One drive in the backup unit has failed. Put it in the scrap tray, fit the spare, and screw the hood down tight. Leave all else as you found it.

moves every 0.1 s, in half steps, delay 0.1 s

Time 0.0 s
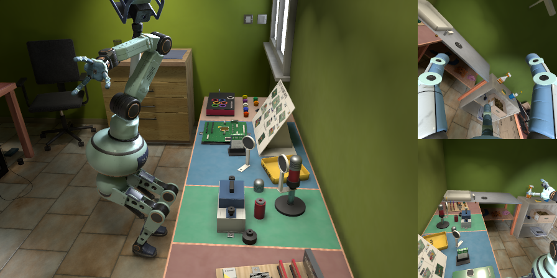C529 R384596544493507400405470505142t500418647i571541647m429541647e435592680

hold
B501499500
B502496500
B505491500
B508486500
B510482501
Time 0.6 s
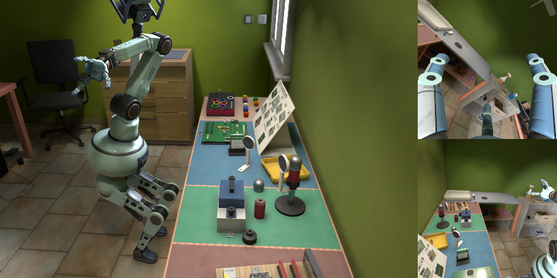C529 R385595542493507400405470505142t500418647i571541647m429541647e436592678

B512479501
B514475500
B516472500
B517469501
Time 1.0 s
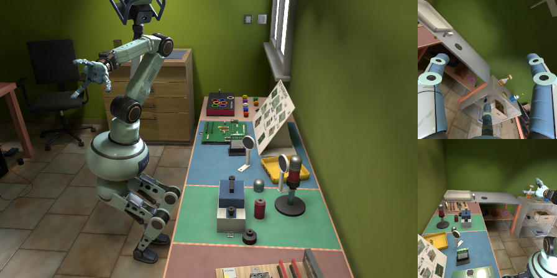C529 R388595532493507400405470504142t500418647i571541647m429541647e439592668

B519466501
B520465501
B521464501
B521463501
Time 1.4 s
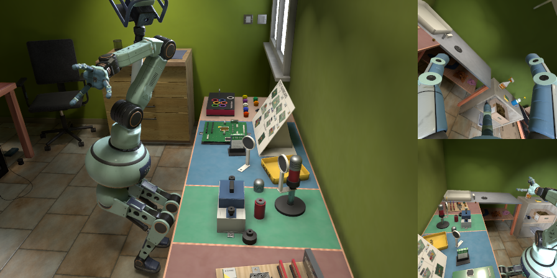C529 R393596516494507400405470504142t500418647i571541647m429541647e444592653

B521462500
B521462500
B521463501
B520464501
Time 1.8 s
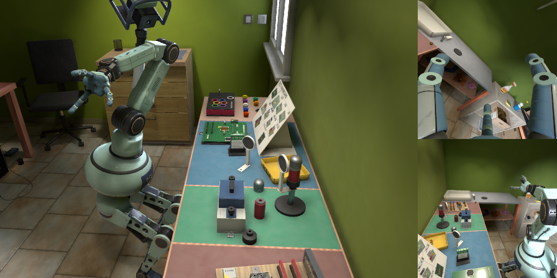C529 R399596498494507400405470504142t500418647i571541647m429541647e449592635

B519466501
B518468501
B517470500
B515473500
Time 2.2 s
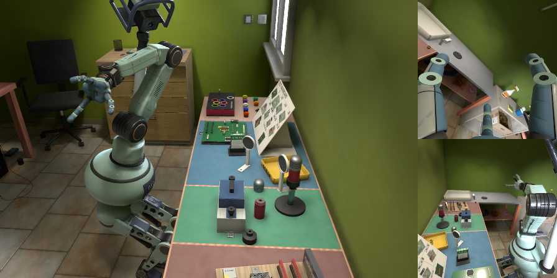C529 R405596482494507400405470504142t500418647i571541647m429541647e454592619

B513477500
B511481501
B508485501
B506489500
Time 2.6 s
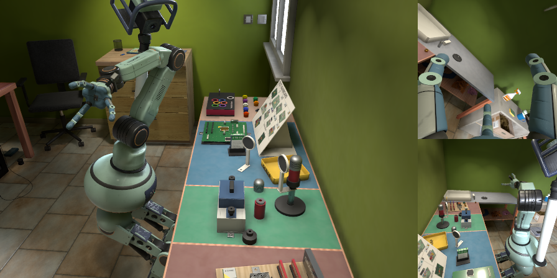C529 R408596470494507400405470504142t500418647i571541647m429541647e458592607

B504494500
hold
hold
hold
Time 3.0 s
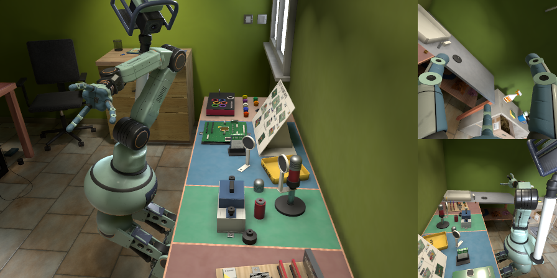C529 R410596467494507400405470504142t500418647i571541647m429541647e459592604

hold
hold
hold
R501500498t500501500i499500500m501500500
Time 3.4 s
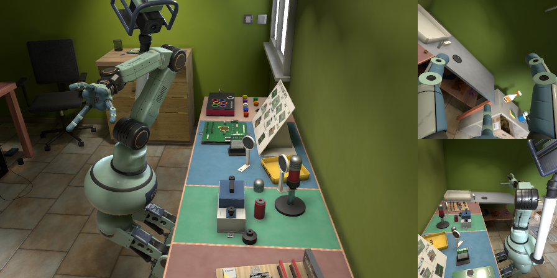C529 R410596467494507400405470504142t500418647i571541647m429541647e459592604

R515504489506494499500t500512500i490494500m510494500
R532510474510486498500
R550516461515478497500t500510499i491495499m509495499
R565522452523472498500t500507499i491495499m509495499
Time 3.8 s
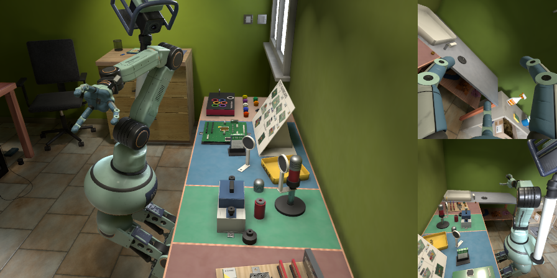C529 R415597463501512401405471495125t500429647i561535647m439535647e456590603

R559522460520476498500t500506500i490494500m510494500
R532512480510486500500t500505500i490494500m510494500
R511502496t500506500i489494500m511494500
R502500501t500507500i490494500m510494500
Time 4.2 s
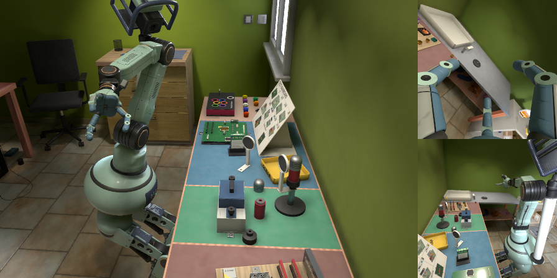C529 R424601457514523404406472479103t500437647i550529647m450529647e448583598

Rt500508500i490494500m510494500
Rt500509500i490494500m510494500
Rt500509500i491495500m509495500
Rt500509500i496498500m504498500
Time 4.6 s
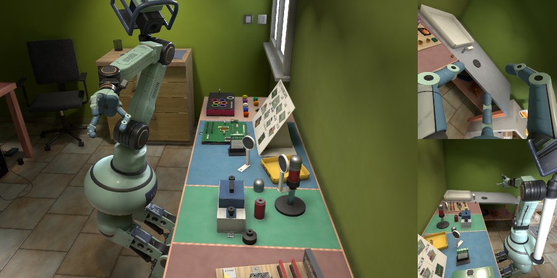C529 R425601457515523404406472479077t500447646i537522647m463522647e448583598

Rt500511500i497498500m503498500
Rt500502500i496498499m504498499
Rt500511498i482490495m518490495
Rt500505500i499500500m501500500
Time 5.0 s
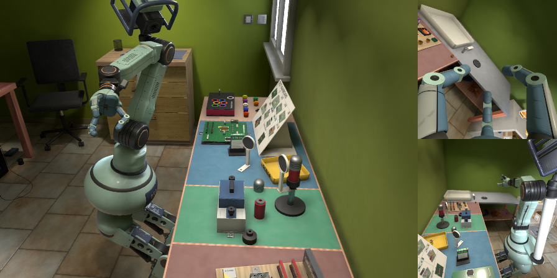C529 R425601457515523404406472479062t500456646i532518646m468518646e448583598

R498500499i504502501m496502501
R485504490504504498500
R468508476511506499500
R462518461518504500500
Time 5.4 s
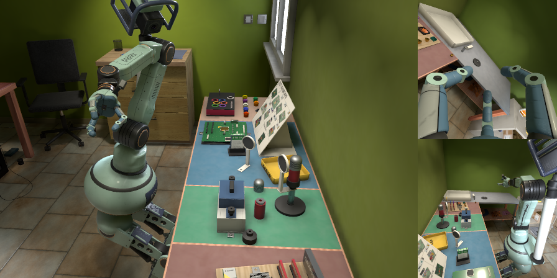C529 R422602455513525404406473480058t500462646i532518646m468518646e448583597

R465528451524502499500
R482538446528498497500
R504546444530494499500
R529554446531488500500
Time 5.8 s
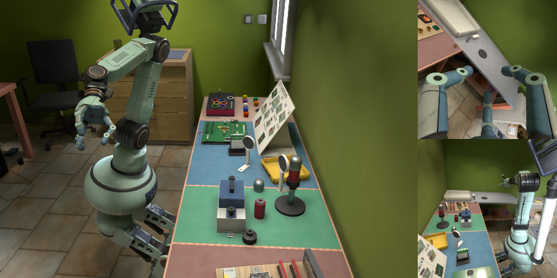C529 R417609445514542410405479475059t500462647i532519646m468519646e445576583

R549558450532484503500
R564560457530480504500
R575560463529480506500
R581558471526480506500
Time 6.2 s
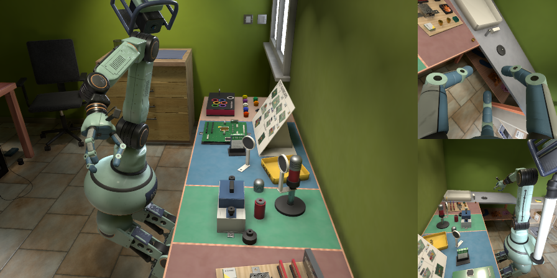C529 R428623435522562425410484460059t500462647i532519646m468519646e437571567

R585556479523478506500
R587554486521478507500
R591552490521480507500
R593550496519480508500
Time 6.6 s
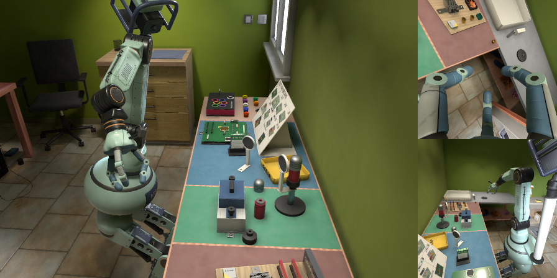C529 R447636431528576441418487444059t500462647i532519646m468519646e434570555

R593550504516480508500
R593548509514480509500
R595546513512480510500
R593544516512480510500
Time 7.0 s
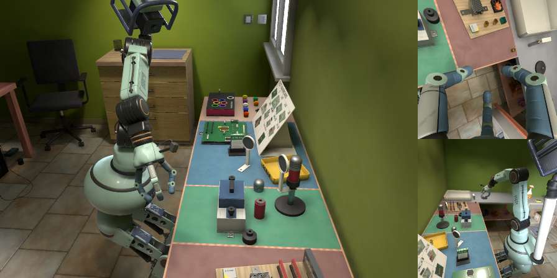C529 R468647432530584455428489432059t500462647i532519646m468519646e436572545

R593542522512480510500
R594542528510480510500
R593540532508480509500
R592538536508480509500
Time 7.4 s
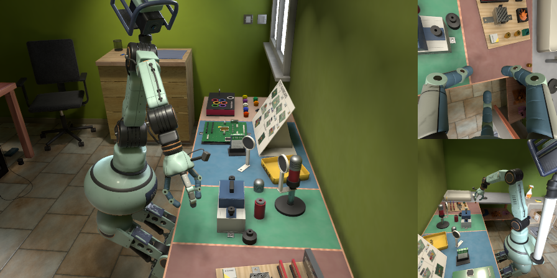C529 R488656438528590466439489421059t500462647i532519646m468519646e441574538

R589536540505482509500
R590536545505482509500
R586534547505482509500
R574528542504484508500
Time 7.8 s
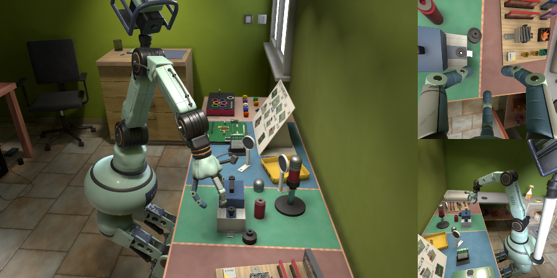C529 R507664447524593474452488413059t500462647i532519646m468519646e447578534

R556520536502486504500
R531510523
R511504509500498500500
hold
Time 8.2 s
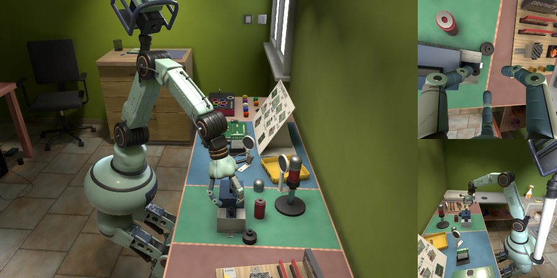C529 R517668453523595477459488410059t500462647i532519646m468519646e452580533

hold
R502506501517526498500t500503500i497499500m503499500
R503510503534554499500t500512500i490494500m510494500
R503516503542570503500t500512500
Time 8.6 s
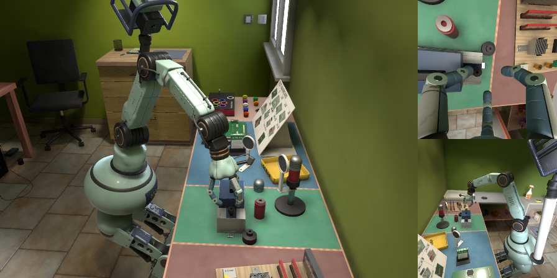C529 R518669454521596482447495415056t500464647i531518646m469518646e453581532

R502518504542576506500t500503499i497498499m503498499
R502518504542580511500t500513495i483491493m517491493
R502518504541582516500t500505498i494497498m506497498
R505518504538582520500t500516495i482490492m518490492
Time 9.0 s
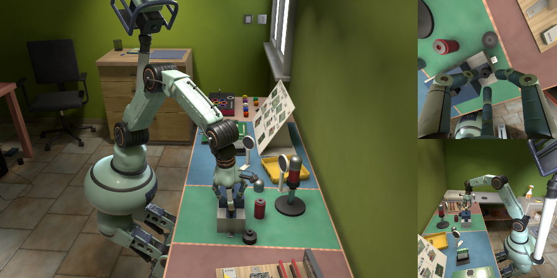C529 R518673455510599504409511459026t500478644i517510643m482510643e459588522

R503520503533576522500t500496503i505503504m495503504
R502532504523552516500t500504499i494496498m506496498
R500538503509524508500t500492504i510505505m490505505
R500526503
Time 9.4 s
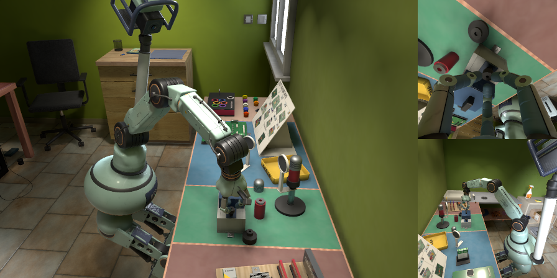C529 R518679456502598521400501506016t500482644i513507643m487507643e465598512

Ri509505504
R500502500500500500500
Rt500499500i501501501
Rt500506500i495498500m504498500
R501502498503498500500t500506500
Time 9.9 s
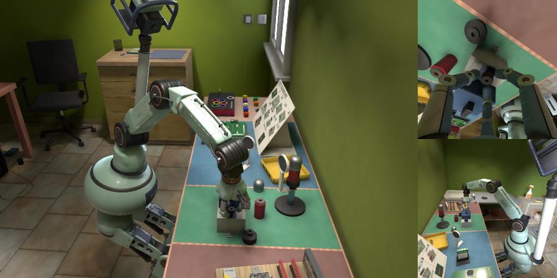C529 R518681457502598522400500508032t500476647i522512647m480511646e466599511

R501502498506494499500t500506500i495497500
R500502497504486498500t500504500i496497500m504498500
R498502499502472494500t500504498i495497498m504498498
R500502500500440484500t500508496i490494495m510494495
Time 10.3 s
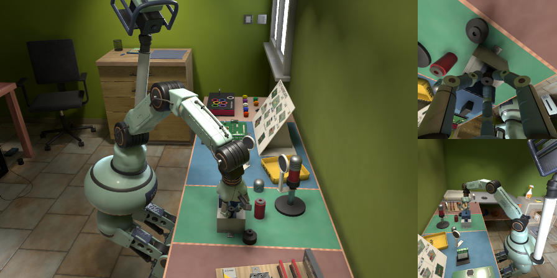C529 R518681456502597524400501502022t500482647i516509647m483510647e466601510

R500500500498410477500t500512494i487492492m515492492
R498500499496394473500t500514493i485491491m517492491
R498500499497390472500t500516491i483490489m519491489
R498498499497390472500t500518490i481489488m521490488
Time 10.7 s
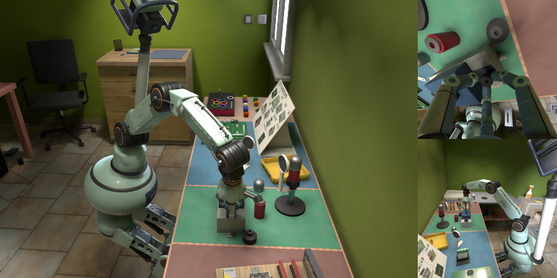C529 R518681457501597524417515447018t500482647i514508646m484508645e466601510

R498498499499392473500t500519490i480489487m521490488
R498498499499390473500
R498498499497390472500t500519489m520492489
R498498499499390470500
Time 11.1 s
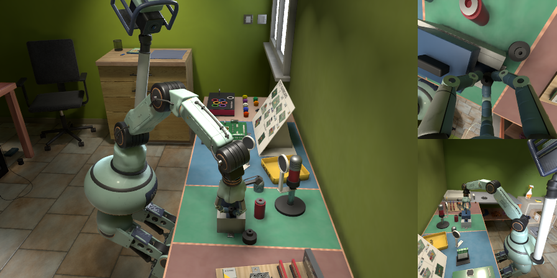C529 R518681457501597525486524404017t500482647i514508645m486506644e466601510

R498498499500390472500i480488486m519493490
R501498498499390473500
R501498498497392472500i478487485m517492492
R501496498498392470500
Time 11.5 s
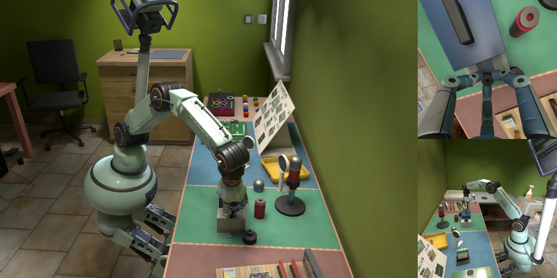C529 R518681457501597524565518426017t500483646i516508646m487507643e466601510

R501496498500390472500
R500498500499390473500i476486483m516491492
R500498500499392473500
R502496501500390472500
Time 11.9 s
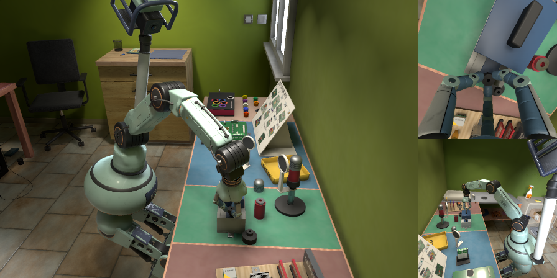C529 R518681456501597524600499498017t500484645i516509647m488509643e466601510

R502498501500390472500t500516492i475485482
R500498500499390473500
R500496500499390473500m516488490
R500498500500390472500
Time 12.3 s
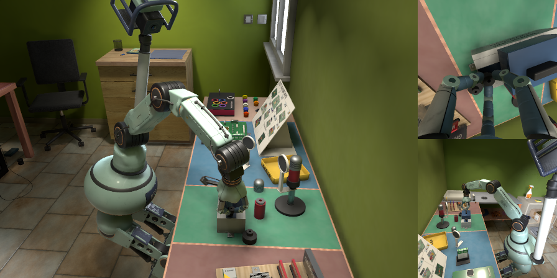C529 R518681456501597524568482571017t500485644i516509647m487510645e466601510

R500498500500392472500t501514493i475487482m517486489
R499498502499392473500
R499498502498398475500m518485488
R499498502500436484500
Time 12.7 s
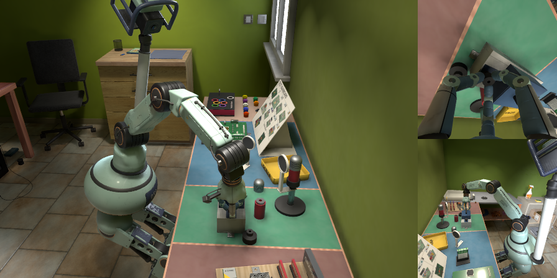C529 R518681456502597524490476597017t500486644i515508647m486510646e466601510

R499498502502474494500
R500498500501496498500t501514493i477487483m520486486
hold
Rt501511495i480489486m518488488
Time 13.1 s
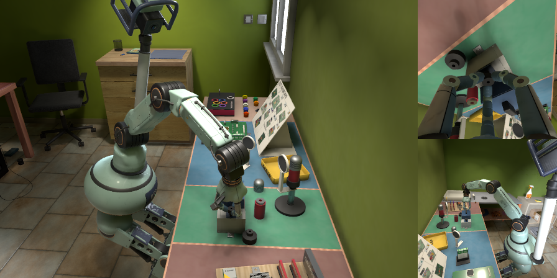C529 R518681456502597524461478590017t500485644i514508646m485510646e466601510

Rt501508497i483491489m514490491
Rt501508497
R499496502t501509497
Rt501509496
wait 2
R500496500t500505498i491496495m508495496
R500494500502502501500t500500501i500499500m501500500
R500490500502514504500t500498500i502501500m498501500
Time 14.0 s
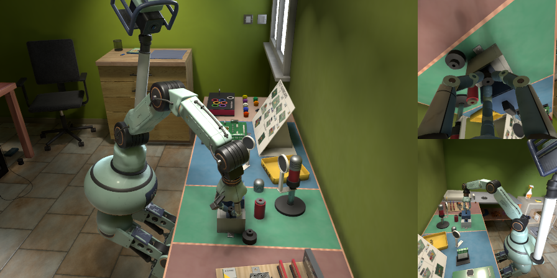C529 R518681456502597524462478590018t500484645i515509646m485510646e466601510

R500488500501530508500t500496500i503502500m496502500
R500490500502562517500t500493499i505504499m494503499
R500492500504592524500t500494501m495502500
R498496499502606525500t500496501i504502500
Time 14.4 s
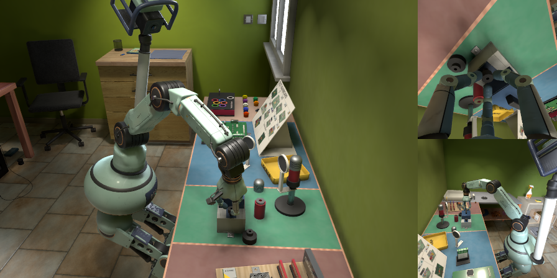C529 R518679456502597524487476596027t500480645i518510646m481512646e466601510

R498498499501610527500t500498501
R500498500503610528500
R500500500504608527500
R500502500503610528500t500499500
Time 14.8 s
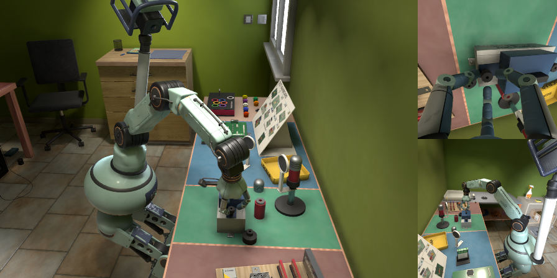C529 R518678456502597524564480574034t500475646i522512646m478513646e466600510

R500500500503608528500
R500500500503610528500
R500500500501608527500
R500500500501608527500
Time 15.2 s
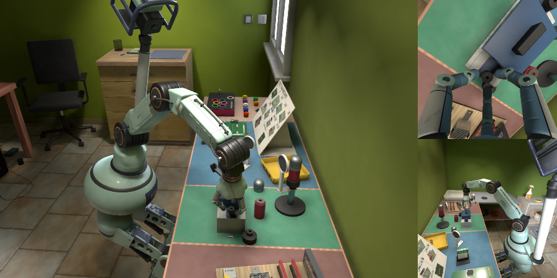C529 R518678456501597525600498502035t500475646i522512646m478513646e466601510

R500500500502608525500
R500500500504610527500
R500500500503608528500
R500500500503610528500
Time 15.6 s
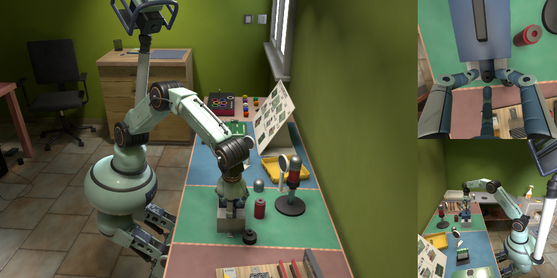C529 R518678456502597525569517430035t500475646i522512646m478513646e466600510

R500500500501608527500
R500500500501610527500
R500500500501610527500
R500500500501610527500
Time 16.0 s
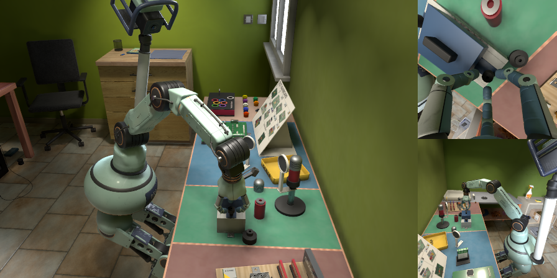C529 R518678456501597524492525403035t500475646i522512646m478513646e466600510

R500500500504608527500
R500502500504608527500
R500506500501608527500
R500508500501610527500
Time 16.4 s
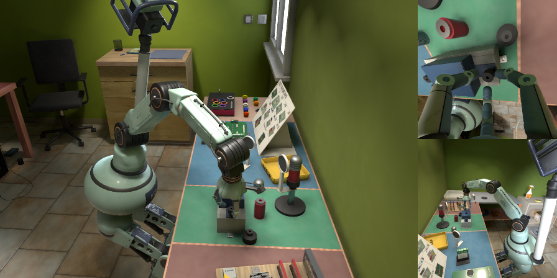C529 R518678456502597525421517441035t500475646i522512646m478513646e466601510

R500508500502600525500
R500506500502564517500
R502502501501524506500
hold
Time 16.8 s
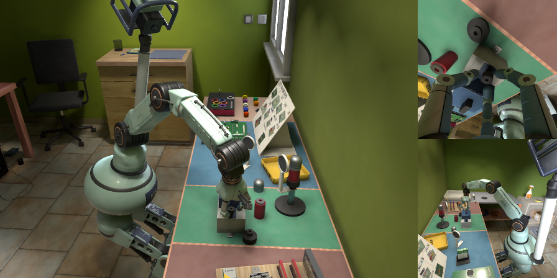C529 R518680456502597525400500505035t500475646i522512646m478513646e466601510

hold
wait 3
R500502500
hold
hold
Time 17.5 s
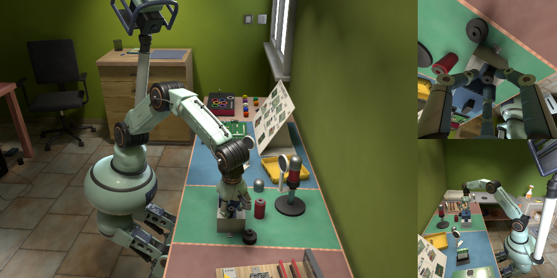C529 R518680456502597525400500506035t500475646i522512646m478513646e466601510

hold
R500502500t500505500i496498500m504498500
R499506502500498500500
R499506502498490499500t500505500i496498500m504498500
R500502500499474494500t500505500i496498500m504497500
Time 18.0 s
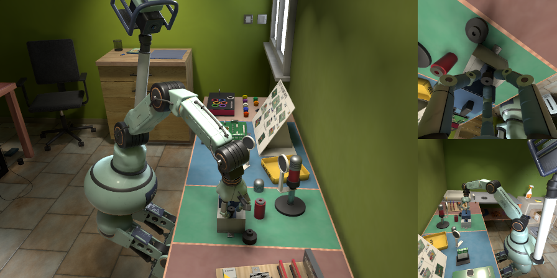C529 R518681457502597525400501505027t500479646i519511646m481511647e466601510

R500500500499440486500t500502500i498499500m502499500
R498500499498408477500t500503499i495497498m505497498
R500500500497392472500t500508496i490494495m511494494
R500500500497390472500t500513494i485491492m516491491
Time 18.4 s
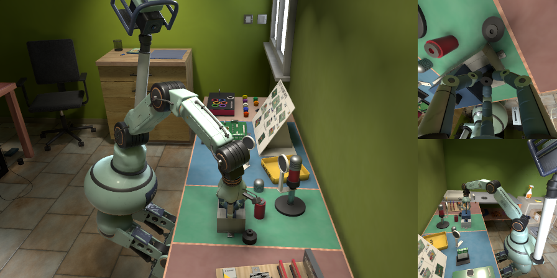C529 R518681456501597524411512456020t500481646i516509646m484509646e466601510

R500498500499390473500
R500498500499390473500m513492493
R498498499499390473500
R498498499497390472500
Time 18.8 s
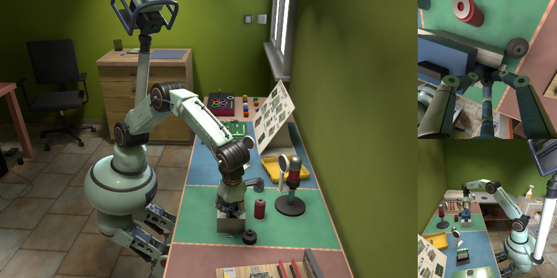C529 R518681456501597524476524406018t500482646i515508645m486508645e466601510

R500498500497390472500m512493494
R500498500499392473500
R498498499499392473500m510493495
R498498499499392473500
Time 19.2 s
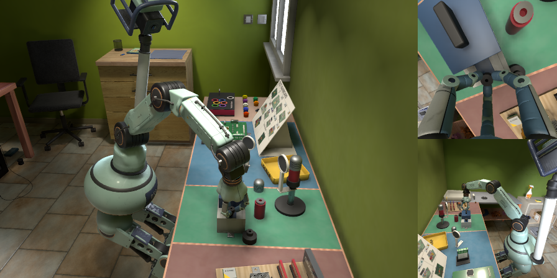C529 R518681456501597524556519420018t500482646i515508646m487508644e466601510

R498498499499390473500
R498498499500388472500t500512494i485491491m508492496
R498498499500390472500
R498498499497390472500
